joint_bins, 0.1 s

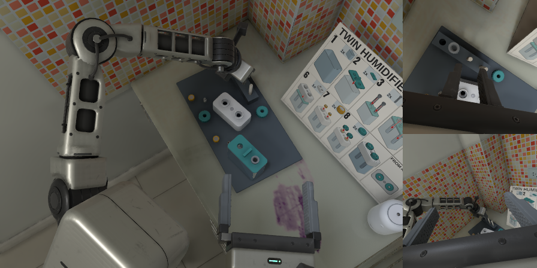R joints 79 12 -33 122 -118 71 41, 363 80 544, 40 91 -10, 89 -41 -17, 110. L joints -46 121 19 91 -86 45 52, 501 471 146, 34 17 -92, 45 -89 0, 27. Torso joints 471. Base. Camera 258 -7 1108, 8 34 -94, 93 -36 -5

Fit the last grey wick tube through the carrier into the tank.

128 128 128 128 128 128 128 255 124 129 128 120 131 127 129 63 128 128 128 128
